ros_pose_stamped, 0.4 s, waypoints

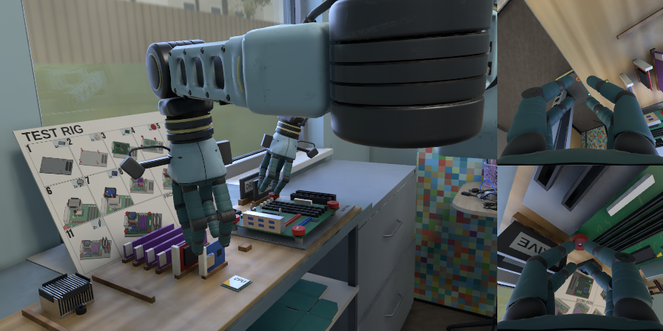R 513 -40 69, 26 25 -93, -70 71 -1, 11, tips 19 -14 131, 19 13 131, -19 14 131, -19 -13 131. L 340 400 134, -5 -5 -100, 85 -53 -1, 18, tips 18 17 131, 19 -17 131, -19 -17 131, -19 17 131. Base. Camera -4 783 342, 56 -80 -22, -82 -56 -5
right_pose: {position: {x: 0.5133, y: -0.0404, z: 0.0690}, orientation: {x: -0.375, y: 0.909, z: 0.066, w: 0.170}}
right_gripper: {position: 0.0112}
right_thumb: {thumb_x: 0.0188, thumb_y: -0.0143, thumb_z: 0.1315}
right_index: {index_x: 0.0186, index_y: 0.0131, index_z: 0.1308}
right_middle: {middle_x: -0.0186, middle_y: 0.0138, middle_z: 0.1314}
right_ring: {ring_x: -0.0186, ring_y: -0.0132, ring_z: 0.1312}
left_pose: {position: {x: 0.3397, y: 0.4001, z: 0.1341}, orientation: {x: 0.873, y: 0.486, z: -0.034, w: 0.011}}
left_gripper: {position: 0.0176}
left_thumb: {thumb_x: 0.0185, thumb_y: 0.0166, thumb_z: 0.1313}
left_index: {index_x: 0.0186, index_y: -0.0172, index_z: 0.1312}
left_middle: {middle_x: -0.0186, middle_y: -0.0171, middle_z: 0.1309}
left_ring: {ring_x: -0.0186, ring_y: 0.0172, ring_z: 0.1309}
base: {forward: 0.0000, left: 0.0000, turn_left: 0.000}

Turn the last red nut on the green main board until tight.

right_pose: {position: {x: 0.5181, y: -0.0456, z: 0.0655}, orientation: {x: -0.111, y: 0.975, z: 0.018, w: 0.190}}
right_gripper: {position: 0.0141}
right_thumb: {thumb_x: 0.0188, thumb_y: -0.0145, thumb_z: 0.1316}
right_index: {index_x: 0.0186, index_y: 0.0153, index_z: 0.1320}
right_middle: {middle_x: -0.0186, middle_y: 0.0141, middle_z: 0.1315}
right_ring: {ring_x: -0.0186, ring_y: -0.0135, ring_z: 0.1312}
left_pose: {position: {x: 0.3406, y: 0.4003, z: 0.1338}, orientation: {x: 0.873, y: 0.486, z: -0.034, w: 0.011}}
left_thumb: {thumb_x: 0.0185, thumb_y: 0.0165, thumb_z: 0.1313}
left_index: {index_x: 0.0186, index_y: -0.0180, index_z: 0.1317}
left_middle: {middle_x: -0.0186, middle_y: -0.0171, middle_z: 0.1310}
left_ring: {ring_x: -0.0186, ring_y: 0.0171, ring_z: 0.1309}
base: {forward: 0.0000, left: 0.0001, turn_left: 0.000}
